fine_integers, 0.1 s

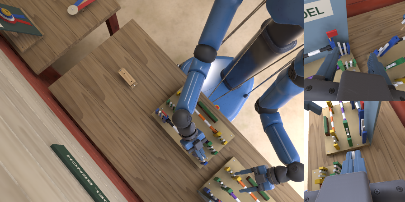R 469 332 274, -10 78 -62, 98 17 5, 5. L 373 499 284, 79 -14 -60, -26 -96 -12, 60. Base. Camera 658 224 1506, -8 -16 -98, -90 44 0
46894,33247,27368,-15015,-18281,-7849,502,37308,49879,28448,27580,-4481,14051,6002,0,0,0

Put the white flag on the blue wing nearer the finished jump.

45675,34130,26270,-14346,-18738,-6864,0,37300,49846,28469,27575,-4488,14054,6002,-3,1,2
